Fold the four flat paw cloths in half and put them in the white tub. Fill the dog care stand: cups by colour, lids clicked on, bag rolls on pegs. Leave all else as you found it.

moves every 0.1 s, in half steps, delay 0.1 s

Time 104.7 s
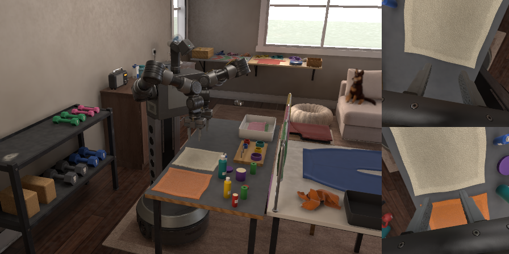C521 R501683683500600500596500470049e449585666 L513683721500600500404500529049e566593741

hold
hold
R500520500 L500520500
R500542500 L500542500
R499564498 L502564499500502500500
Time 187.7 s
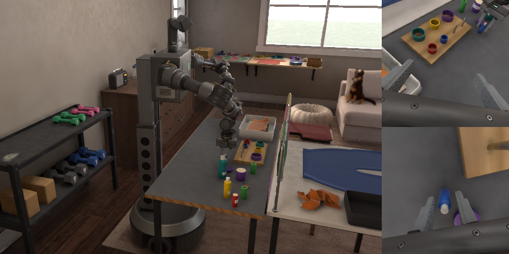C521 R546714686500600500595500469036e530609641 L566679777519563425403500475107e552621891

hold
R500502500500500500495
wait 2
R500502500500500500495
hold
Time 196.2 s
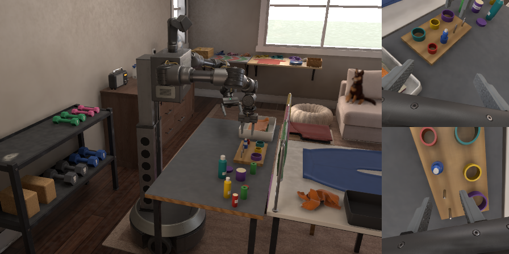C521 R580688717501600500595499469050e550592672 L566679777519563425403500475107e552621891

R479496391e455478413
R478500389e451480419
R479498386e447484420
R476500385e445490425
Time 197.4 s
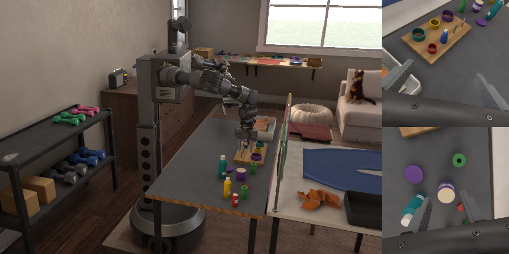C521 R567685648500600500595500469050e517588628 L566679777519563425403500475107e552621891

R471508388
R471508388
R471510388
R469510389e467520482
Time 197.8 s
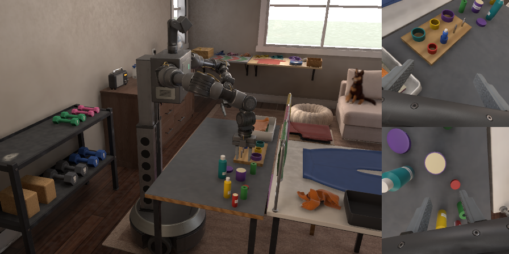C521 R561686625500600500595500469050e506590621 L566679777519563425403500475107e552621891

R469510389e471518484
R469510389e481514490
R472510390e495514496
R474516402e504524503
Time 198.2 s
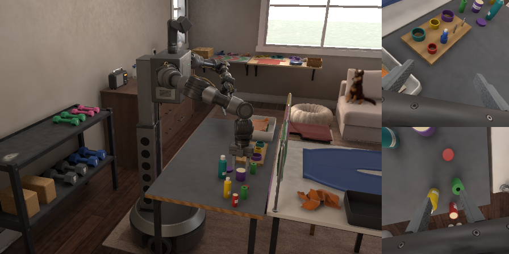C521 R555687602500600500595500469050e501594618 L566679777519563425403500475107e552622892

R475524418
R479532432
R487532448
R491540471
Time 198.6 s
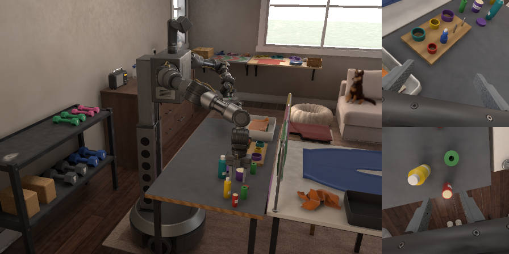C521 R550691584500600501595500469050e503600619 L566679777519563425403500475107e552621891

R496542489
R499536498
R500528500
R500516500
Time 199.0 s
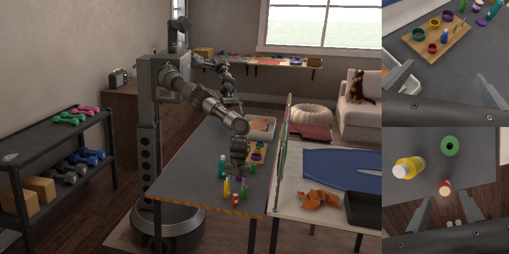C521 R548699580500600500595500469050e507606621 L566679777519563425403500475107e552621891

hold
hold
hold
R503510501
R503518501500500500496
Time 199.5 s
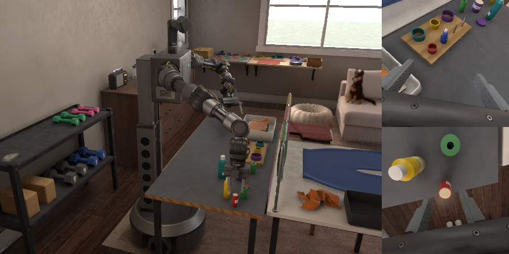C521 R548701580500600500595500469050e507607621 L566679777519563425403500475107e552621891

R500528500
R498534501500500500495
R498536501
R500534500500500500497
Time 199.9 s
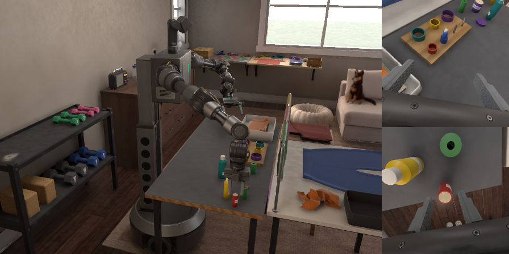C521 R548705580500600500595500469045e508611622 L566679777519563425403500475107e552621891

R500528500
R502522499
R500520500
R500518500
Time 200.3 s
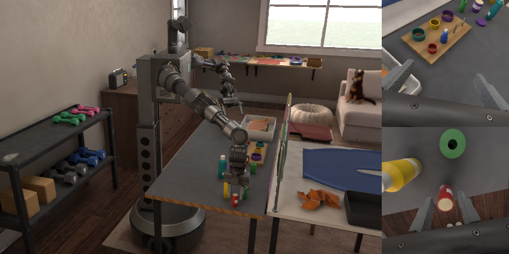C521 R548711581500600500595500469042e510616624 L566679777519563425403500475107e552621891

R502514499
R502512499500500500497
hold
R499504498
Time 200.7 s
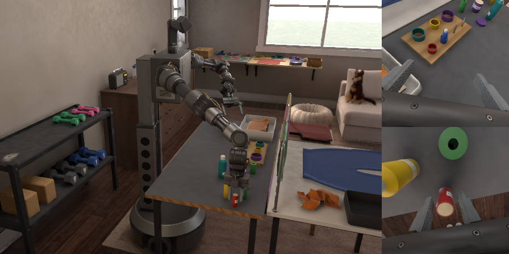C521 R548714581500600500595500469041e511618626 L566679777519563425403500475107e552621891

hold
hold
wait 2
R500502500500500500495
hold
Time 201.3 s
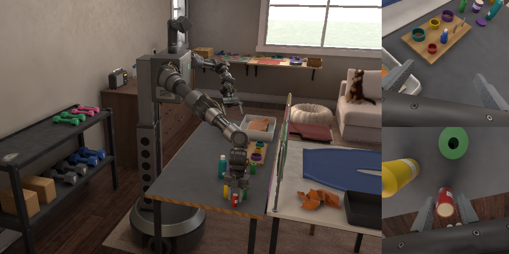C521 R548714581500600500595500469039e511619626 L566679777519563425403500475107e552621891

R502502499500500500495
hold
R502502499500500500495
hold
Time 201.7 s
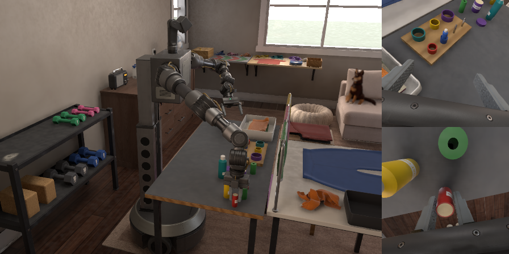C521 R548714581500600500595500469026e511619626 L566679777519563425403500475107e552621891

R499502498500500500495
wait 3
R500490500
R500476500
R502462499
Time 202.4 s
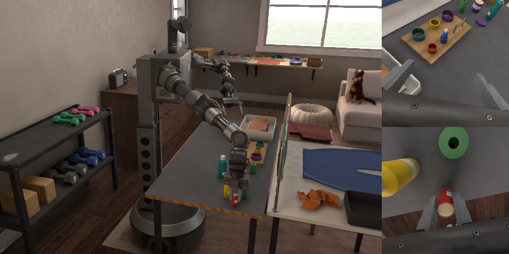C521 R548713581500600500595500469026e511618625 L566679777519563425403500475107e552621891

R501454502
R500448500
R501446502
R504446511
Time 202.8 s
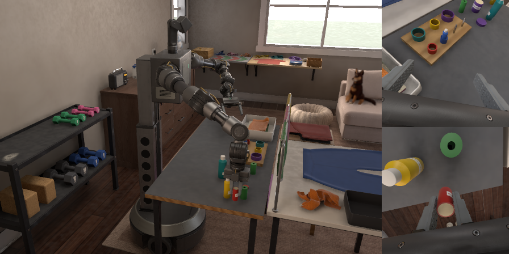C521 R548704581500600500595500469026e508610622 L566679777519563425403500475107e552621891

R509444525
R513446541
R517454557
R524470578
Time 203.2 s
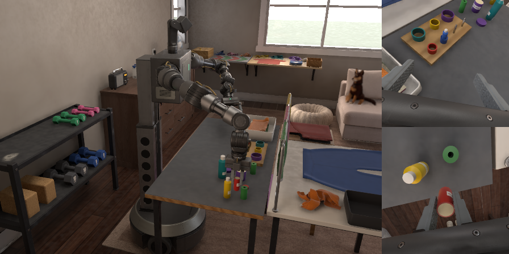C521 R550692585500600500595500469026e503601619 L566679777519563425403500475107e552621891

R529482594
R532490601
R533490603
R533492605
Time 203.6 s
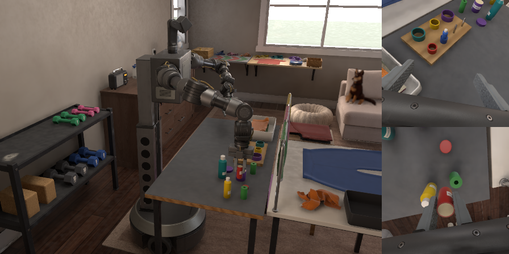C521 R555687603500600500595500469026e500597617 L566679777519563425403500475107e552621891

R530496609
R528500610e533484518
R527502613e539478522
R527500613e544482526
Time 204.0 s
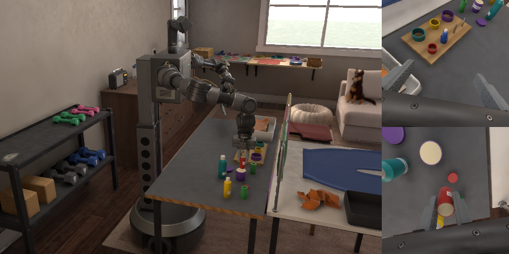C521 R562686625500600500595500469026e505596620 L566679777519563425403500475107e552621891

R526502614e549492530
R527502613
R527502613
R526502611e563480552
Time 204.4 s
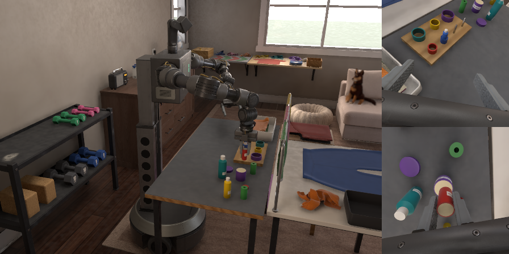C521 R567686648500600500595500469026e516595626 L566679777519563425403500475107e552621891

R529502612e563476557
R529502612
R527502613
R526500611
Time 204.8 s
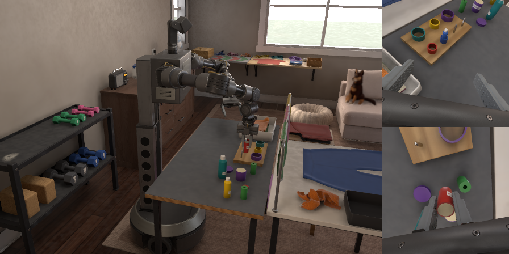C521 R573686671500600500595500469026e529593638 L566679777519563425403500475107e552622892

R526502611
R523502608
R520504603e550482582
R517504598e543474579
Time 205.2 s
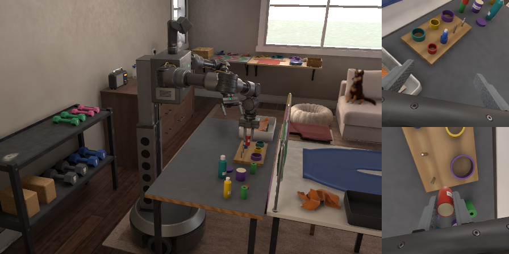C521 R578686693500600500595500469026e540595652 L566679777519563425403500475107e552622892

R516504596e539482584
R513506595
R514504593
R515502594
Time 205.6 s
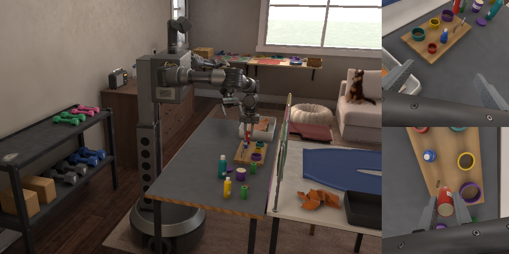C521 R581686714500600500595500469026e549593669 L566679777519563425403500475107e552622891

R514504597
R513504595
R513506591
R510518572
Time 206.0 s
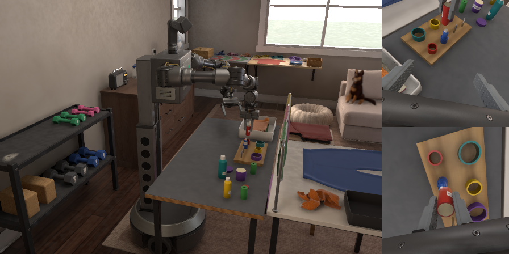C521 R584687733500600500595500469026e553595686 L566679777519563425403500475107e552622891

R508530553
R505536534e505514538
R504536525e504512532
R501534515
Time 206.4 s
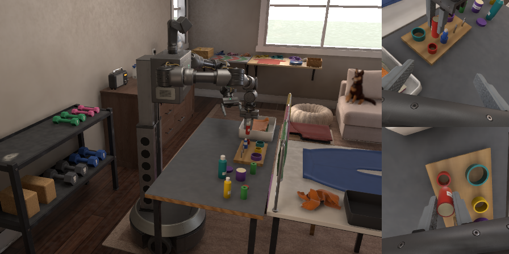C521 R586691745500600500595500469026e555599699 L566679778519563425403500475107e552622892

R501530506
R500528500
R501526497
R499522498
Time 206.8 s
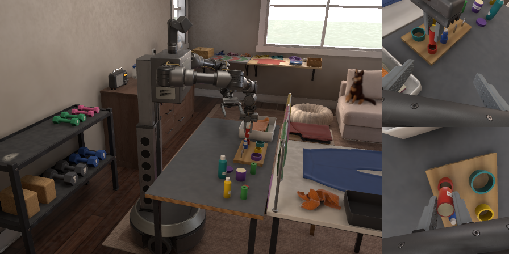C521 R586698747500600500595500469026e555603702 L566679778519563425403500475107e552621891

R500516500
R500510500
hold
R500502500
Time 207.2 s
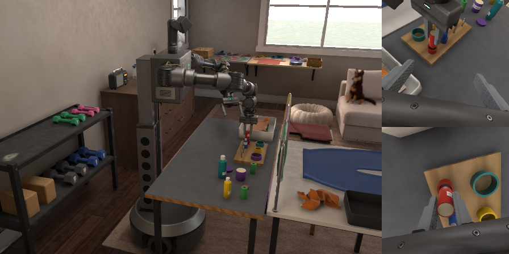C521 R586701747500600500595500469026e555605702 L566679777519563425403500475107e552621891

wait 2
R500504500
hold
R501506502
R501506502
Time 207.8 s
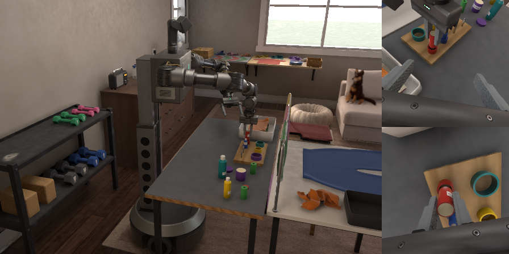C521 R586701747500600500595500469026e555606702 L566679777519563425403500475107e552621891

hold
R500506500
R500508500
R500510500
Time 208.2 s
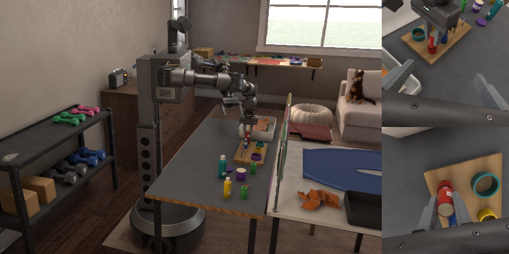C521 R586702747500600500595500469026e555606703 L566679777519563425403500475107e552621891

R500510500
R500508500
hold
hold
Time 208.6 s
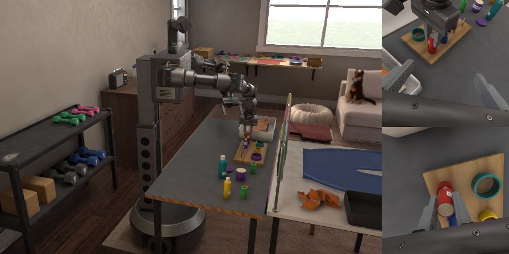C521 R587704747500600500595500469026e555607703 L566679777519563425403500475107e552621891

R498506501
R498508501
R500512500
R502512499
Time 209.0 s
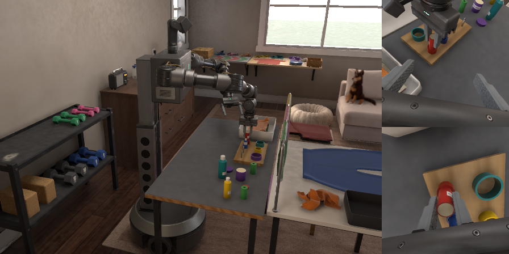C521 R586704747500600500595500469026e555608704 L566679777519563425403500475107e552621891

R500514500
R500512500
R500514500
R499514498
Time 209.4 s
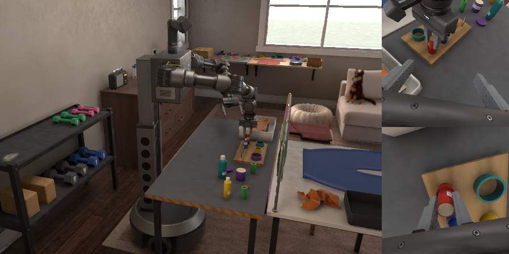C521 R586707747500600500595500469026e554610704 L566679777519563425403500475107e552621891

R499512498
R500508500
hold
hold
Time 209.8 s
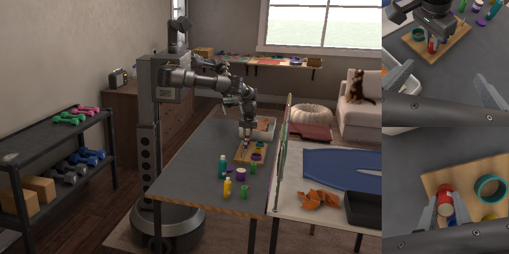C521 R586708747500600500595500469026e554611704 L566679777519563425403500475107e552621891

R500504500500500500520
hold
hold
hold
hold
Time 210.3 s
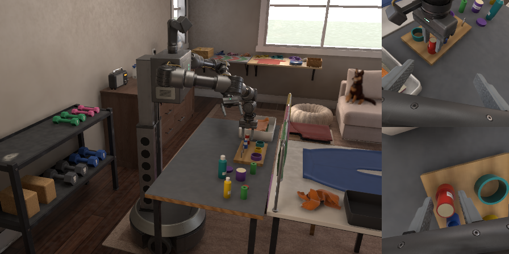C521 R586709747500600500595500469046e554611704 L566679777519563425403500475107e552621891

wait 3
R500488500
R500472500
R500456500
R499448498500500500505
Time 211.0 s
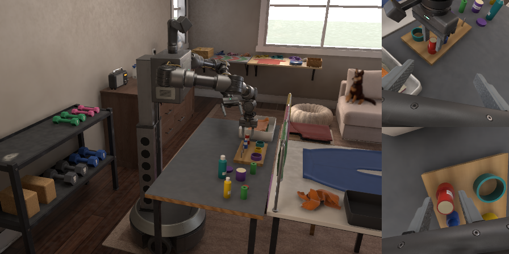C521 R586706747500600500595500469046e554609704 L566679777519563425403500475107e552621891

R495442487
R486444471500500500509e501444456
R479444452
R473446437501500502503
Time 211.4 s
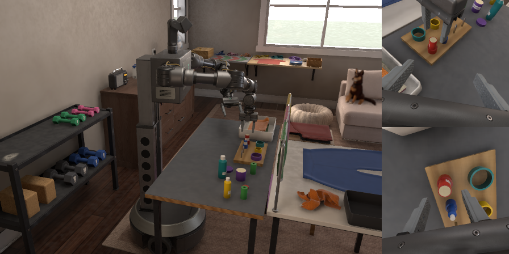C521 R585694745501600500595499469059e555601698 L566679778519563425403500475107e552621891

R464460422
R456478408
R452490401
R453494398498500501503e465474398
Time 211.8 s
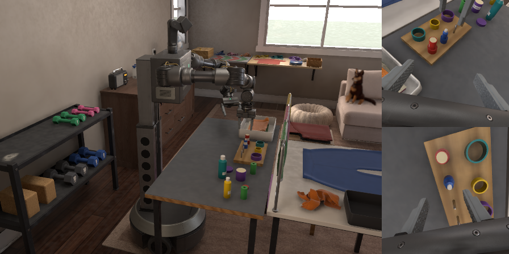C521 R578685729500600500595500469062e552594680 L566679778519563425403500475107e552621892

R452494399
R452494399
R452494399
R451494397500500500503
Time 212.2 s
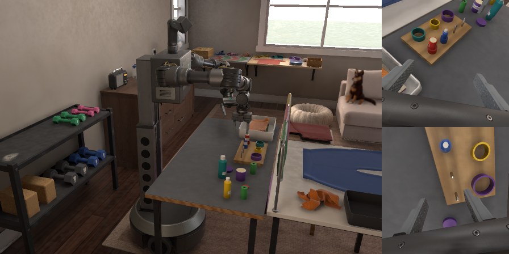C521 R568684709500600500595500469065e544591659 L566679777519563425403500475107e552622892

R451496397
R451496397e427486412
R451494397e420482416
R452494401e417484423
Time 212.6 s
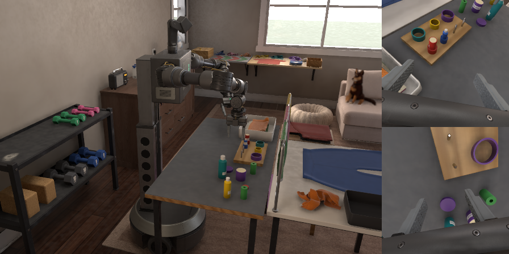C521 R558682688501600500595499469068e530590640 L566679777519563425403500475107e552621892

R453498405e416490430
R456500412501500502503
R459504417
R461506425
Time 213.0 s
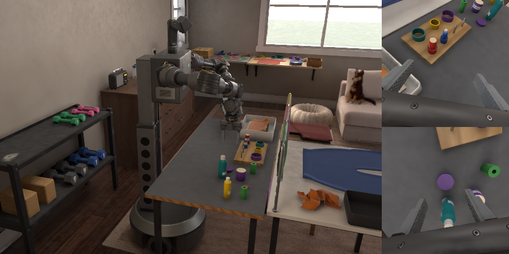C521 R549681668500600500595500469068e513589625 L566679777519563425403500475107e552621892

R462506427
R463508429
R472518445
R484526463
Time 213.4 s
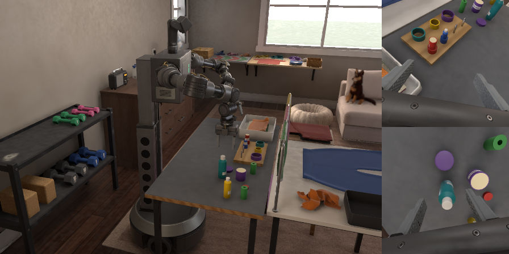C521 R541682653500600501595500469071e498591617 L566679777519563425403500475107e552621891

R493526479
R497522486
hold
R499506498
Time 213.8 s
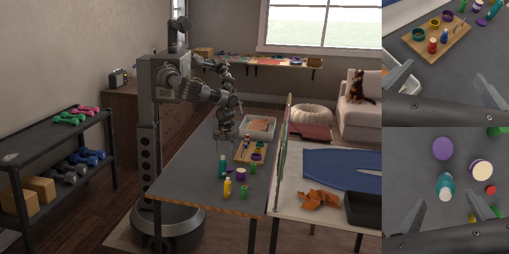C521 R539686647500600500595500469071e494594615 L566679777519563425403500475107e552621891

hold
hold
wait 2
R500510500
R500520500500500500497
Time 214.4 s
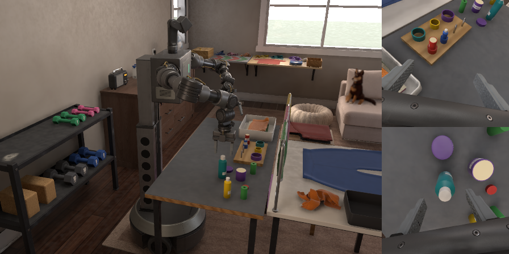C521 R539687647500600500595500469071e494594615 L566679777519563425403500475107e552621891

R498530501e505502502
R500536500
R500538500
R498538501500500500496
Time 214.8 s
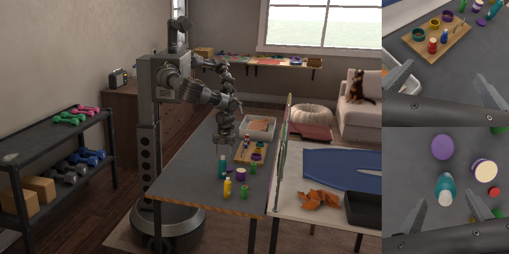C521 R539692647500600500595500469068e495595615 L566679777519563425403500475107e552621891

R498538501
R500538500
R500532500
R500524500499500498496
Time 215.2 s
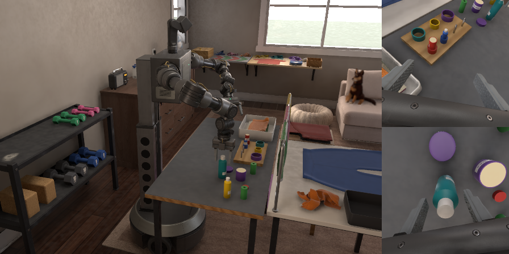C521 R538699647499600500595501469064e497599616 L566679777519563425403500475107e552621891

R500520500
R498520501
R500516500
R500512500
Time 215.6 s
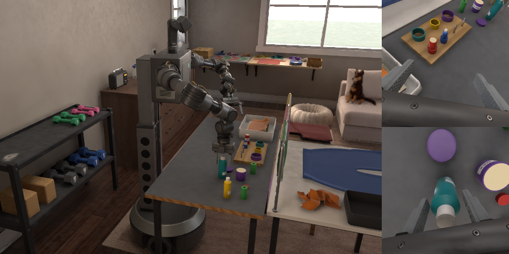C521 R538704647500600500595500469060e498602616 L566679777519563425403500475107e552621891

R500508500
hold
hold
hold
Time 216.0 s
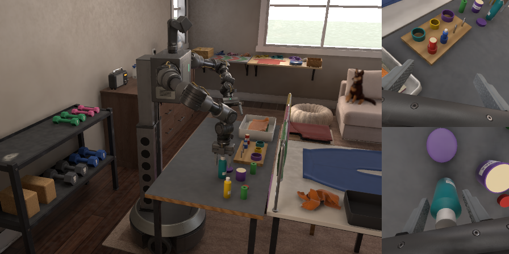C521 R538705647500600500595500469060e498603616 L566679777519563425403500475107e552621891

R500502500500500500493
hold
hold
R500502500500500500493
hold
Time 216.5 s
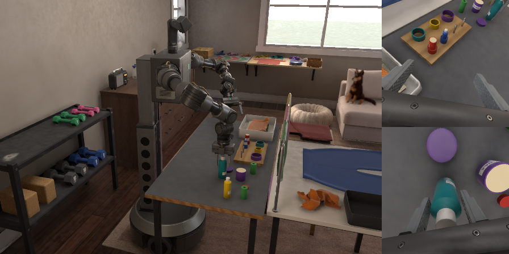C521 R538705647500600500595500469048e498603616 L566679777519563425403500475107e552621891

R500502500500500500493
hold
R500502500500500500493
hold
